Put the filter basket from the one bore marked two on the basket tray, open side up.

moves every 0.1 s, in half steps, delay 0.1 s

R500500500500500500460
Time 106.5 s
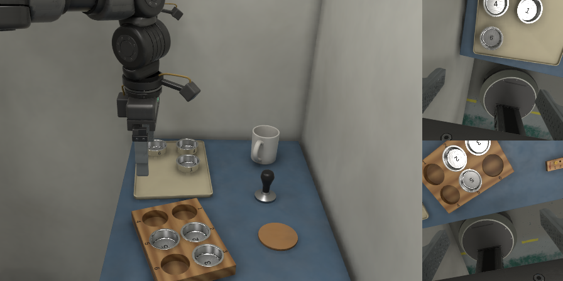C530 R476619433500600500504500400110e435536391 L461620552500600500504500400110e424521511

R503512506501498496460
R509530515502492487460e499502496
R517560528505488481460e502518498
R527584538506484475460e504546501
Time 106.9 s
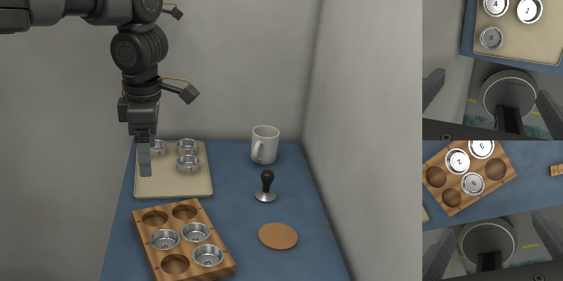C530 R478624436507600501508501400077e435537391 L461620552500600500504500400110e424521511

R532604545507482470460e507580503
R535612549507480468460e505588507 Le500498500
R537612550508480466466e502586510
R537614548508480464500e498588513
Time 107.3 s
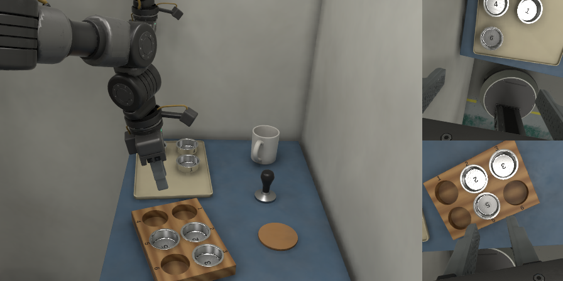C530 R484644445525597507521502402020e437552393 L461620552500600500504500400110e424521511

R540612546508480464500e494590515
R542612542508480466500e489596516
R538596534507482470500e487584517
R532576523506486475500e486568511
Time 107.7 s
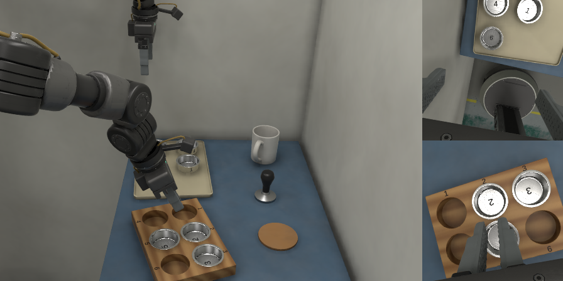C530 R492665453543589516533501406014e435569397 L461620552500600500504500400110e424521511

R521544515505490481500e491542506
R511520504
hold
hold
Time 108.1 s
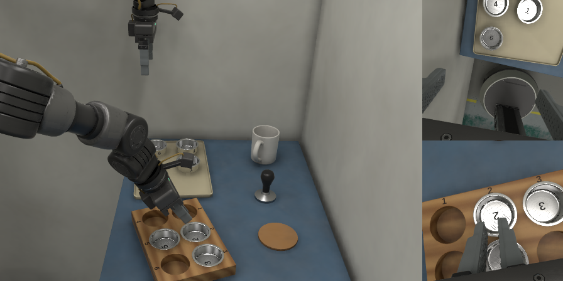C530 R495671454549585520538500407014e434574398 L461620552500600500504500400110e424521511

hold
R509514505
R519530507
R526550512500498500500
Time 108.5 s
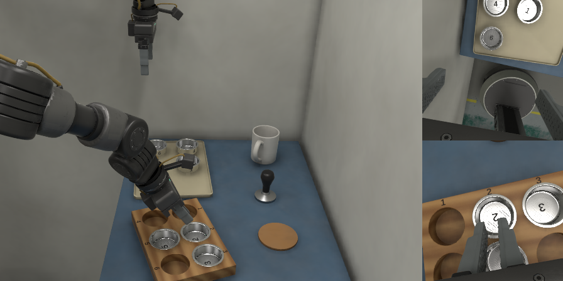C530 R496673455549585520538500407014e433576400 L461620552500600500504500400110e424521511

R530558511
R522554508
R513542504
R506528501
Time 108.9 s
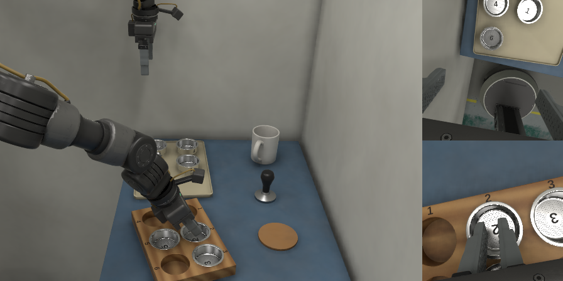C530 R501683457549585520538500408014e431585409 L461620552500600500504500400110e424521511

R504520501
hold
hold
hold
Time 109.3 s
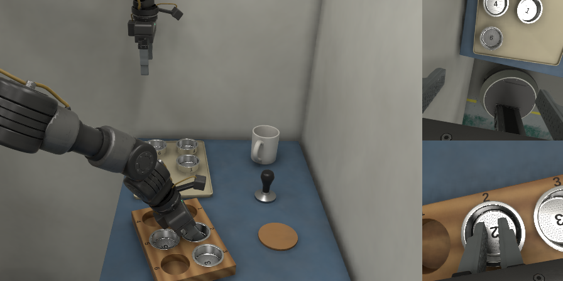C530 R501686457549585520538500408014e430588411 L461620552500600500504500400110e424521511

hold
R500500500500500500521
hold
R498500500
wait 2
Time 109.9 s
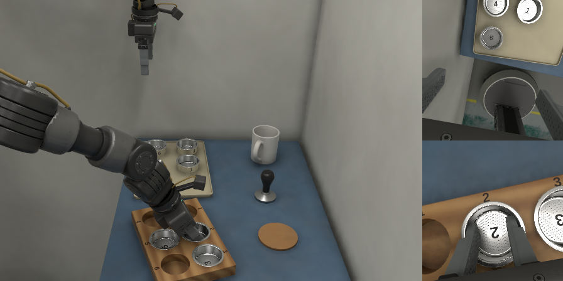C530 R501686457549585520538500408033e430588411 L461620552500600500504500400110e424521511

hold
R500498500
R500490500
R500478500
R500460500e512464478
R500448500e516454475
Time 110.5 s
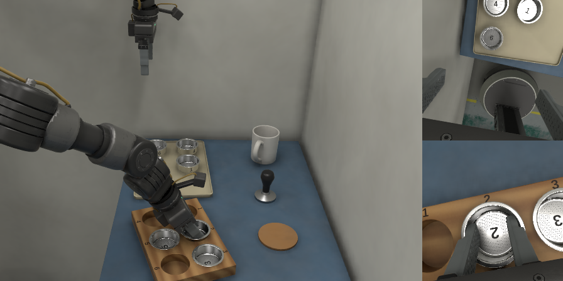C530 R501683457549585520538500408033e431585409 L461620552500600500504500400110e424521511

R500446500e516454477
R500458498
R500476500
hold
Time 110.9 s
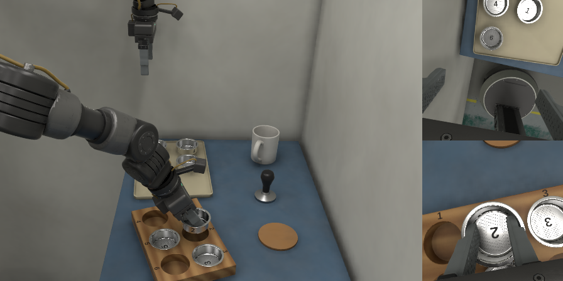C530 R501674457549585520538500408033e433578405 L461620552500600500504500400110e424521511

hold
hold
hold
R489500518500498500500
R477500543500494500500
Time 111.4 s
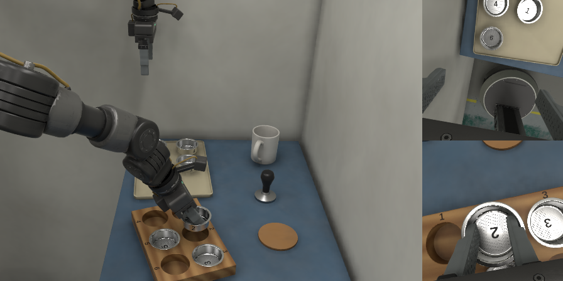C530 R501674457549585520539500408033e433578405 L461620552500600500504500400110e424521511

R460500576500486500500
R450498600500480500500e500500547
R444498613500476500500e497498555
R441498618500472500500e496498562
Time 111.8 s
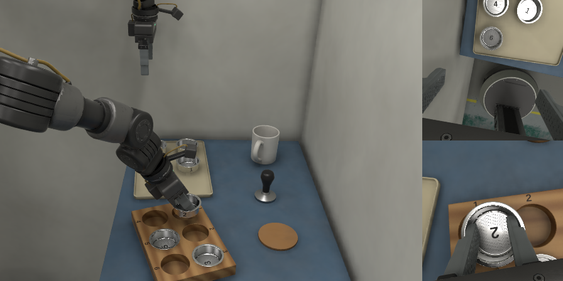C530 R493674474546585526549500413033e433578413 L461620552500600500504500400110e424521511

R439500618500470500500e493502564
R441500616500472500500e489504569
R441504616502474500500e484508574
R444510611502480500500e479514579
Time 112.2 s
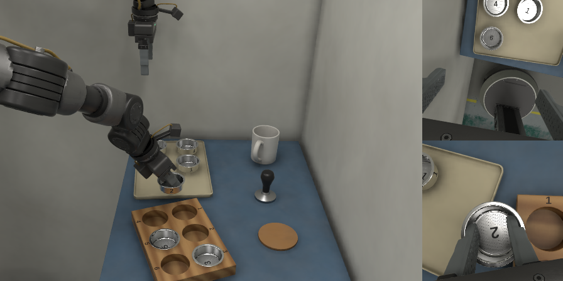C530 R481674497540585534564500423033e432579426 L461620552500600500504500400110e424521511

R453530591500486500500
R465550567
R479558534e460558541
R492548514
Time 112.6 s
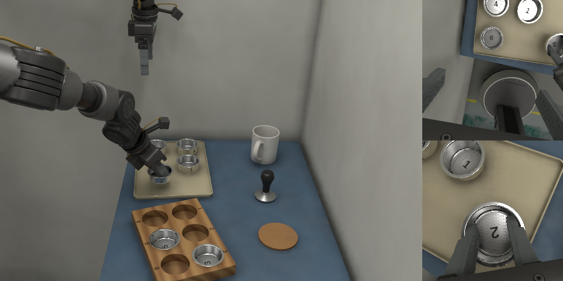C530 R474682511538585536569500428033e425587440 L461620553500600500504500400110e424521511

R500532500
R500520500
R500510500
hold
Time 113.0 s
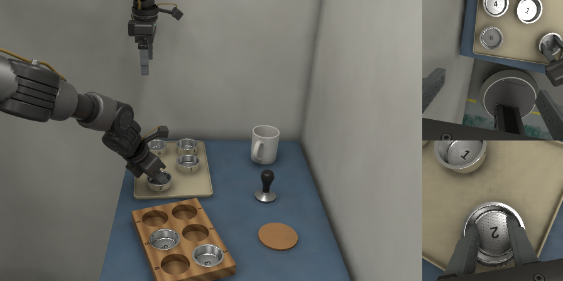C530 R474687511538585537569500427033e422591442 L461620552500600500504500400110e424521511

hold
hold
hold
R500500498500500500490
R500500498500500500490
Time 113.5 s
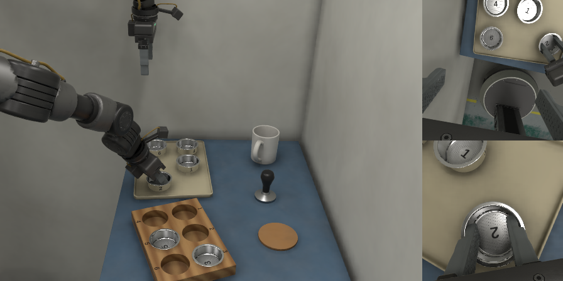C530 R474687511538585536569500427028e422591442 L461620552500600500504500400110e424521511

R500500498500500498490
R500500500500500498497
R500490500
R500470500
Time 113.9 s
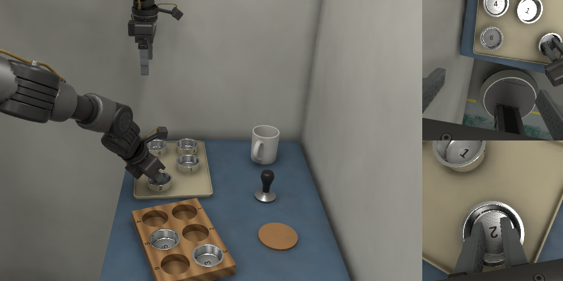C530 R474687511539585536569499427020e422591441 L461620552500600500504500400110e424521511

R500454500
R500448500
R500458500
R500476500
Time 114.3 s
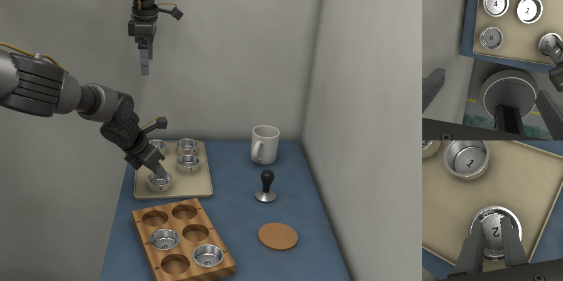C530 R474678511539585536569499427020e427585437 L461620552500600500504500400110e424521511

hold
hold
hold
R495484497502500502540
R490468491502500502540
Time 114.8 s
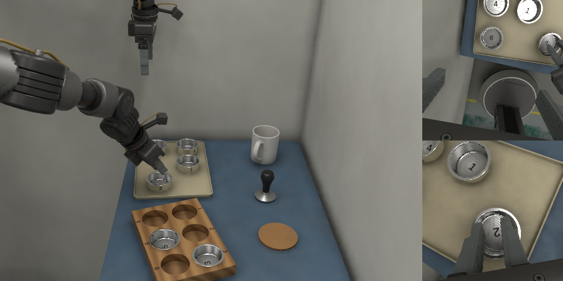C530 R474677511539585536569499427020e427584436 L461620552500600500504500400110e424521511

R483444483500500502540e528454461
R476432478500500502540e531444456
R478434477500500500540
R483452483500500500540
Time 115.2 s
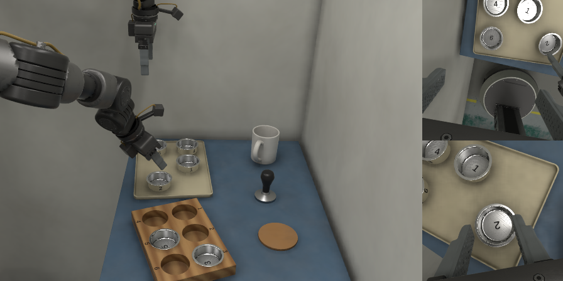C530 R471667508538585537569501427062e433575428 L461620552500600500504500400110e424521511

R490474491500500500540
R495490497500500500527
hold
R500500500
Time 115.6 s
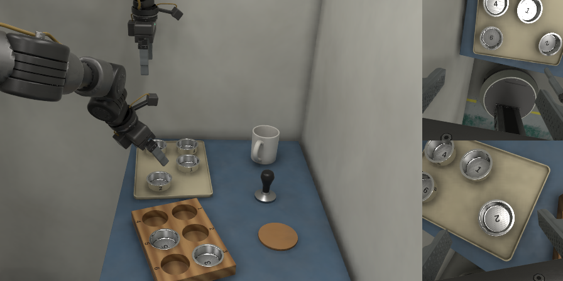C530 R469662506538585537569501427110e434573425 L461620552500600500504500400110e424521511

hold
hold
hold
hold
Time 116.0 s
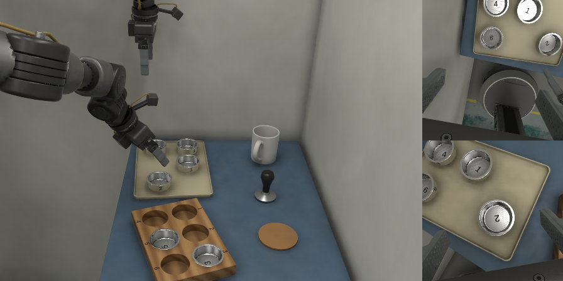C530 R469662506538585537569501427110e434573426 L461620552500600500504500400110e424521511

hold
hold
hold
hold
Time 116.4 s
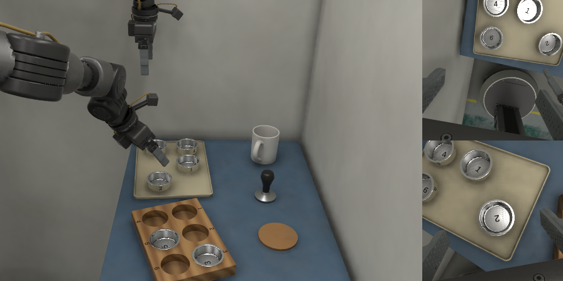C530 R469662506538585537569501427110e434573426 L461620552500600500504500400110e424521511

done
